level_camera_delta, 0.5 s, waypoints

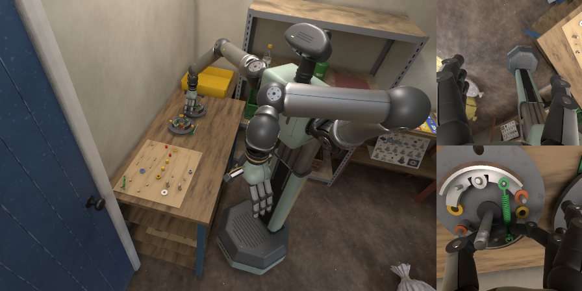R -111 1074 1489, -2 100 -8, -24 -8 -97, 3, tips 0 -12 129, 23 82 143, 0 8 130, -23 83 143. L 131 589 420, 0 100 0, -51 0 86, 126, tips 0 76 145, 23 -74 147, 0 -74 147, -23 -74 147. Base. Camera 1135, 6 70 71, 100 -8 0

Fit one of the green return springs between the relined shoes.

R500505500501500500497t500504498i500500500m500496498r500500499 L500500500 B500500500
